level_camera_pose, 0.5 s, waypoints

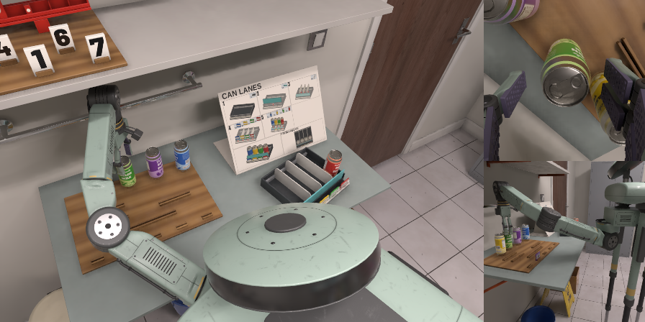R -346 821 776, 0 100 0, -18 0 -98, 77. Base. Camera 948, 3 72 69, 100 -4 0
R414705444500600500482500402077 B500500500

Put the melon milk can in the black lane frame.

R413710444500600500481500402077
